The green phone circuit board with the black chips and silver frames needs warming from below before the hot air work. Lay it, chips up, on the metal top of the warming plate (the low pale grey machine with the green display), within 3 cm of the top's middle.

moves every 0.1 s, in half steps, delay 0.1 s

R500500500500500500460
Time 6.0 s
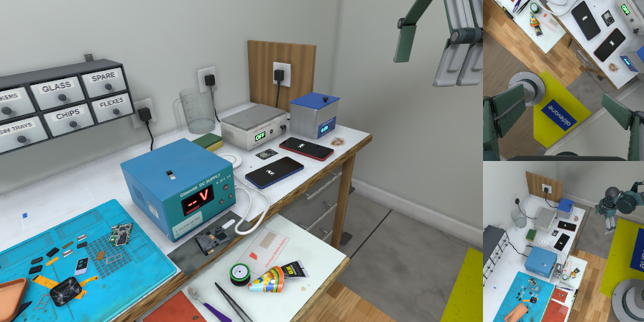C531 R579533379500600500504500600164e640369265

R484502498500504500460
R459504494500510500460
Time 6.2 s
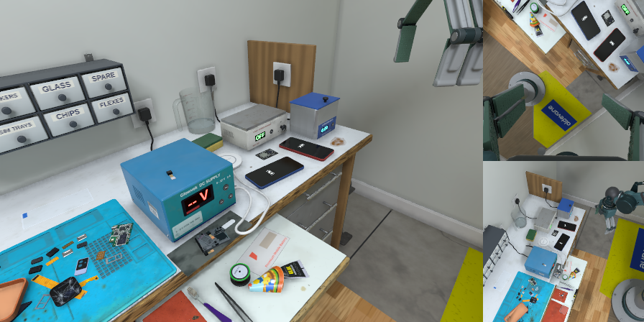C531 R576533379500600500507500600160e640369266

R433506490500516500500
R408508489500520500460
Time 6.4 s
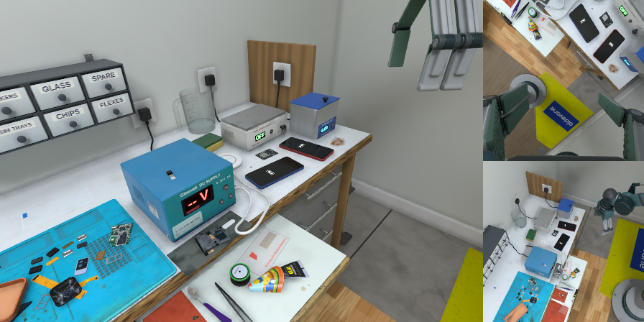C531 R570534378500600500512500599132e637369268

R396508488500522502460
R394508486498522502460
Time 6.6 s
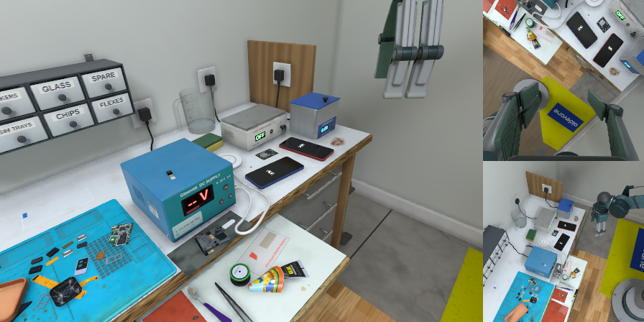C531 R558535377501600501520499598099e632371270

R396508486498522502460
R394512488500522504472
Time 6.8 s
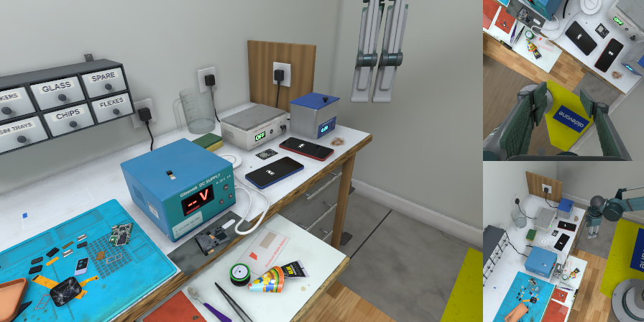C531 R546535375502600500529499596060e627372273

R396510488500522504500
R394510488498522504500
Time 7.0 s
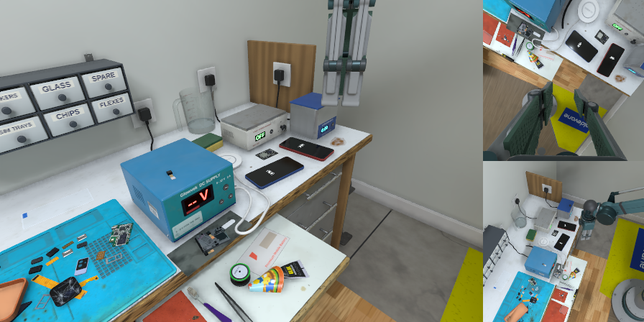C531 R535537374502600501537499593050e621374276

R394510488498522504500
R394508486500522504500
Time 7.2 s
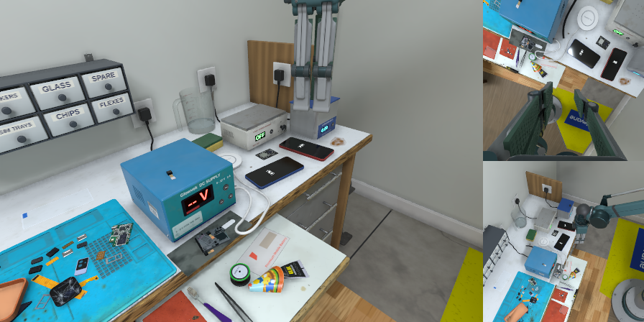C531 R523538372502600500545499589050e615377279

R394508488500522504500
R394510488500522504500
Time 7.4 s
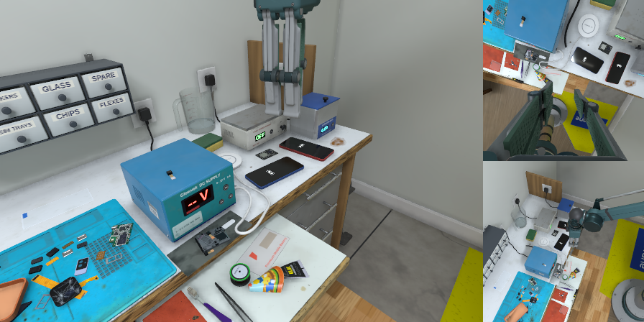C531 R508539371502600500555498584050e608380281

R394510488498522504500
R394508486498522504500
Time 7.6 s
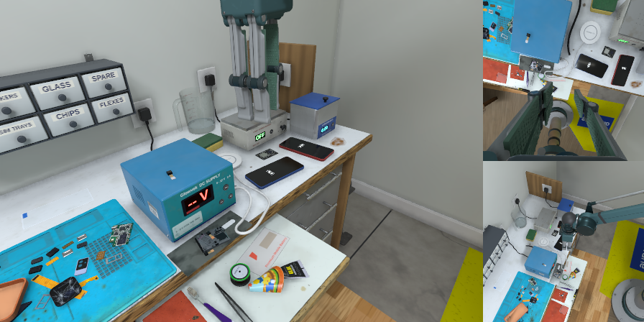C531 R496540369502600500562499579050e601383283

R396510488500522504500
R396510488500522504500
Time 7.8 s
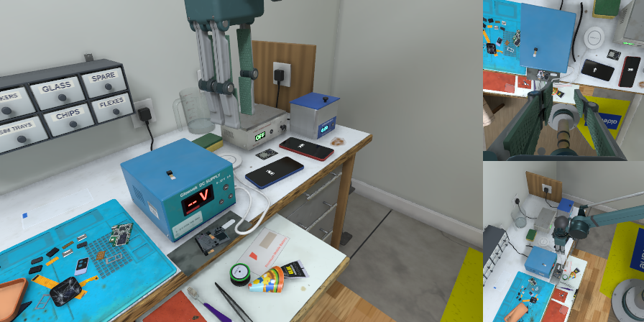C531 R487541368502600500567499574050e594387285

R394510488501522506500
R394510488501522506500
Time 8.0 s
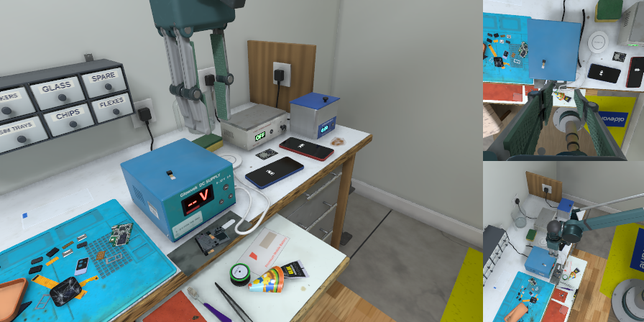C531 R473542366502600500575499567050e588391286

R394508488500522504500
R394510488500522504500
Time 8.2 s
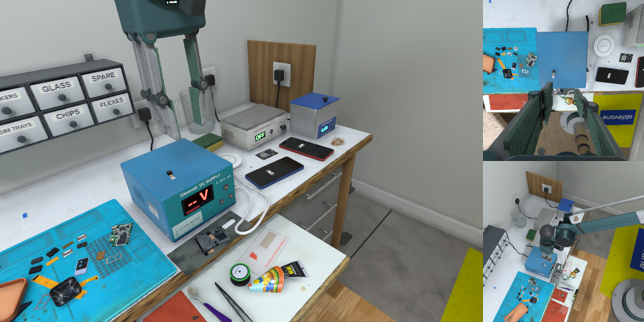C531 R461543365502600500580499560050e580395287

R394512488500524504500
R396518488500524504500
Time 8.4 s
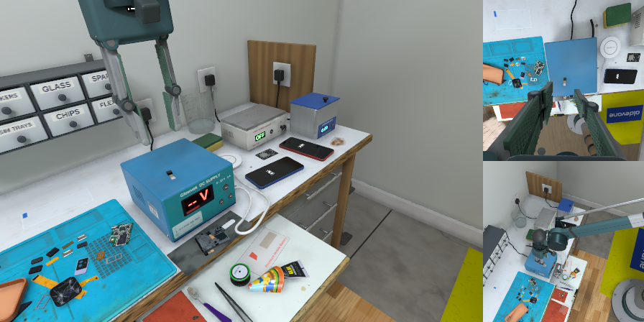C531 R452544364502600500584499554050e573401289

R399530490500522504500
R403542491500522504500
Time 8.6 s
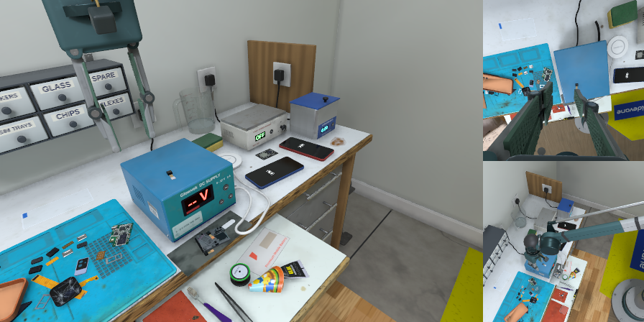C531 R441547363502600500589498546050e565408290

R415558494500522504500
R429576497501522506500
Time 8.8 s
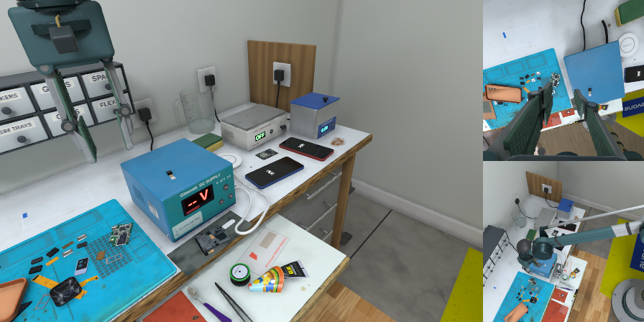C531 R431553362502600499592498538050e558416292

R448588501503522506500
R464598503500522504500
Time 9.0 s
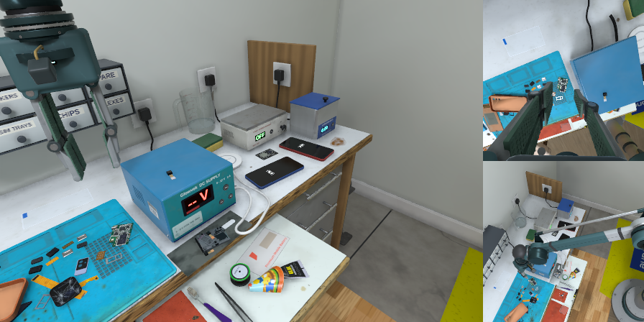C531 R424566362501600500596499528050e552423293

R478594504500520504500
R491582507500518502500
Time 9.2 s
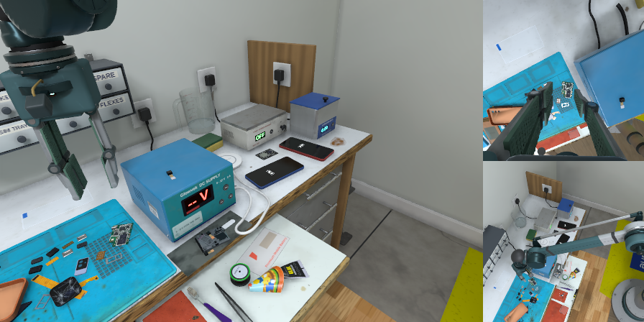C531 R422574362501600500598499522050e548429295

R498562504500512502500
R500544504
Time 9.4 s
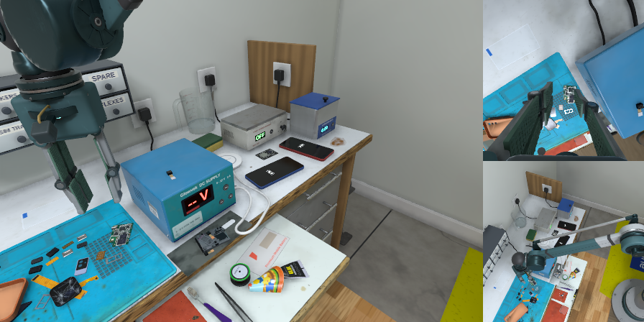C531 R422583363500600500599500517050e545433296

R502522502
hold
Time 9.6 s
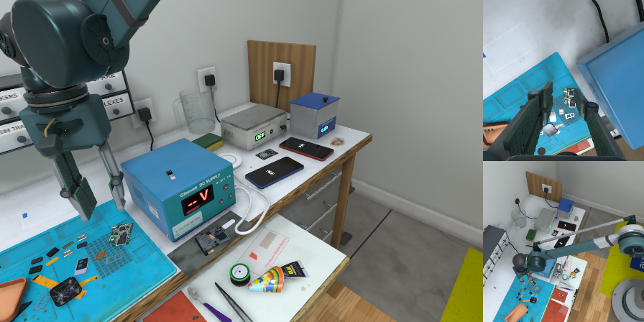C531 R422585363500600500599500517050e545434297

hold
R500500500
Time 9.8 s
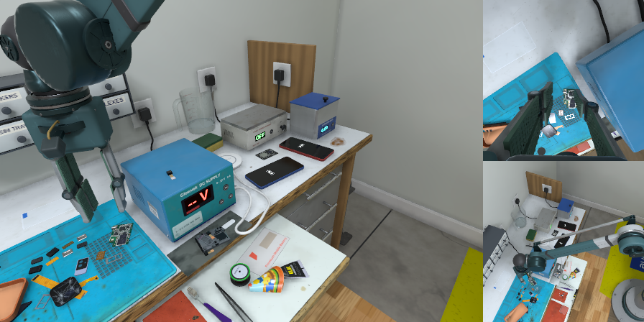C531 R422585363500600500599500517050e545434297

R500502500500500500471
R502512498
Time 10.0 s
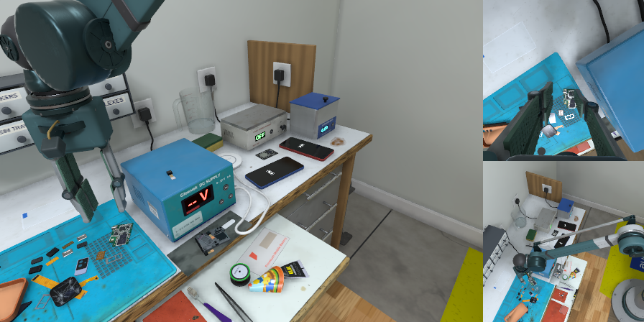C531 R422585363500600500599500517050e545434297

R504528498500502500500
R504536498
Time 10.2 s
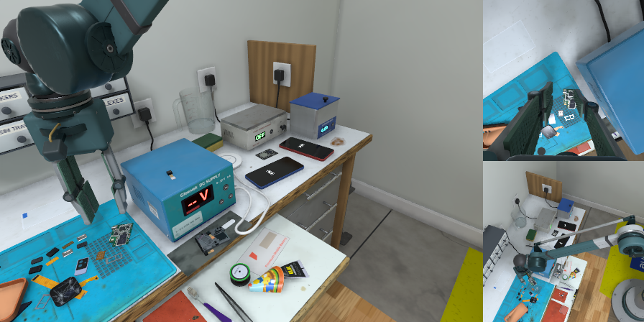C531 R422588363500600500599500516040e544435297

R504534498500502500500
R504528500
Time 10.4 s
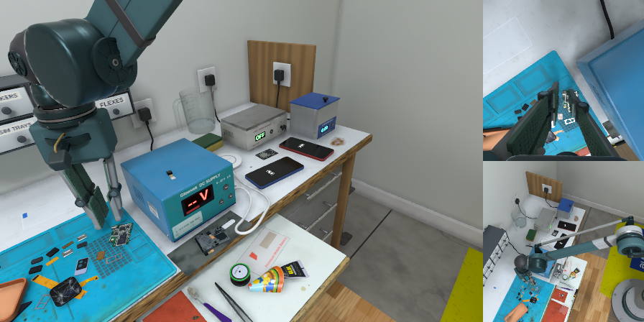C531 R423592362500600500599500515021e543437298

R502520500
R500512500
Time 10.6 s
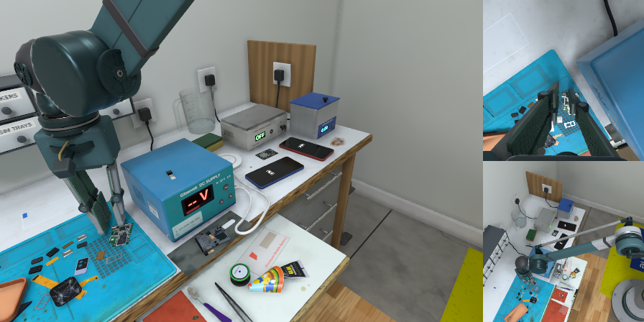C531 R423594362500600500599500515021e543438298

R500510500
hold
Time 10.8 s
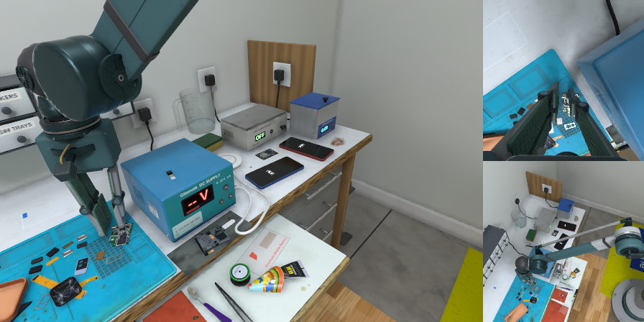C531 R423595362500600500599500515021e542439298

R500506500500500500479
hold
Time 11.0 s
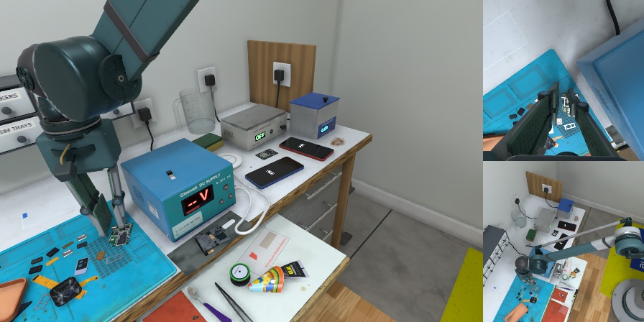C531 R423595362500600500599500515021e542439298

hold
hold
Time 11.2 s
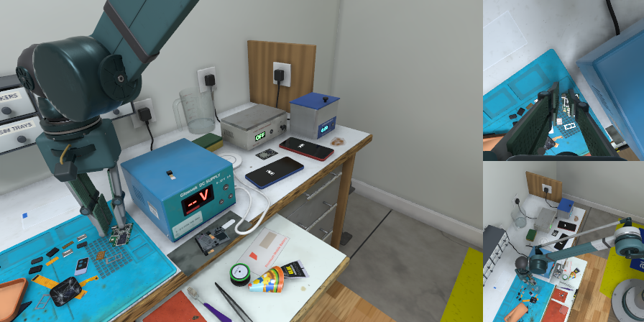C531 R423595362500600500599500515016e542439298

hold
hold
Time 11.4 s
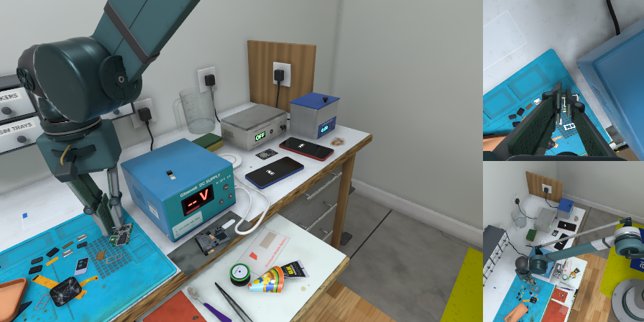C531 R423595362500600500599500515008e542439298

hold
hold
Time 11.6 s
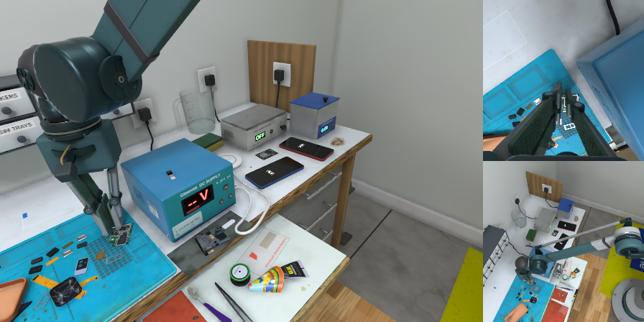C531 R423595362500600500599500515008e542439298

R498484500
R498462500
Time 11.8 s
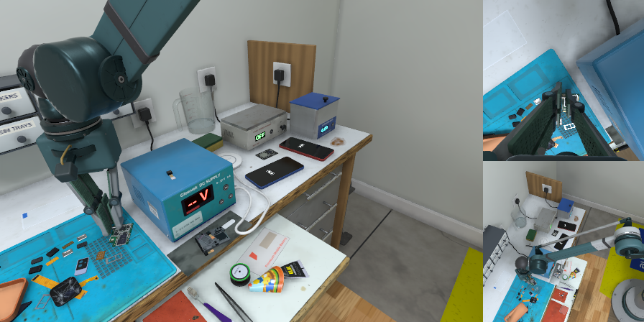C531 R423594363500600500599500515008e543438298

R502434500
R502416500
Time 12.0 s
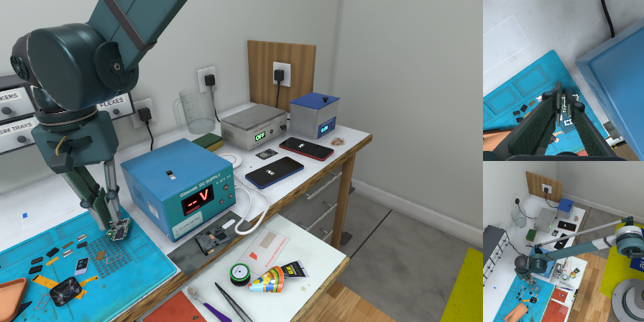C531 R423587363500600500599500515009e545434297

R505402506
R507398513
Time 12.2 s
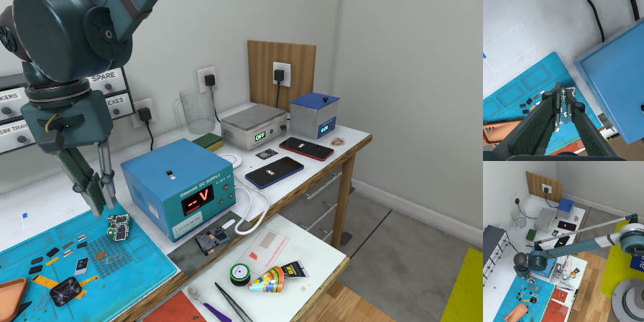C531 R423576363500600500599500515000e548429296

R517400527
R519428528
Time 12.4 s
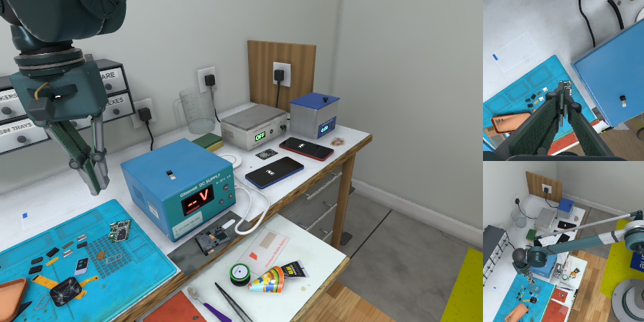C531 R426563366500600500599500515000e552424295

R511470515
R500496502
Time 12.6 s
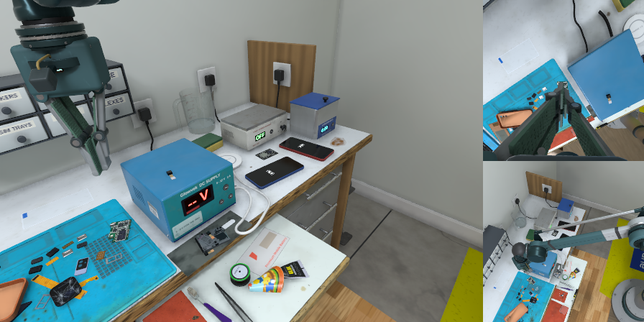C531 R426561367500600500599500515000e554422295

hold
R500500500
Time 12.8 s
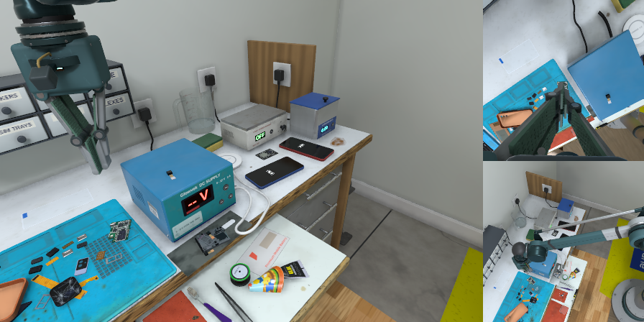C531 R426561367500600500599500515000e554422295

R496506496500500500540
R483522492500498500500
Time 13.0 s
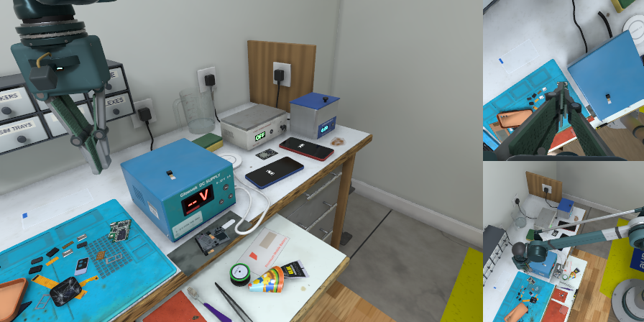C531 R426561367500600500599500515000e554422295

R475542488
R475564488500498500500
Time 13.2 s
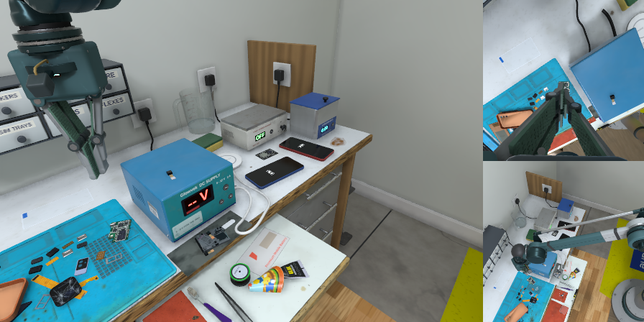C531 R423566366500600500599500516000e551426295

R481574492500496500500
R489570495500496500500
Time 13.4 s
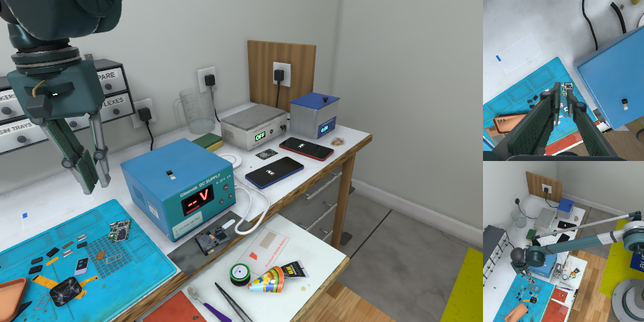C531 R421574365500600500598500518035e547431296

R498556498
R500540500500498500500
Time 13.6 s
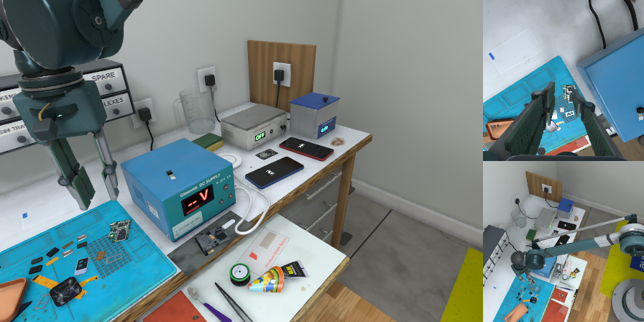C531 R420581364500600500598500518040e545434297

R500526500
R500510500500498500500
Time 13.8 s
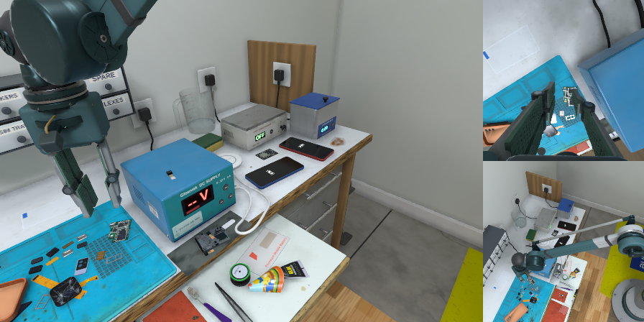C531 R420584364500600500598500519040e544436298

hold
R500500500
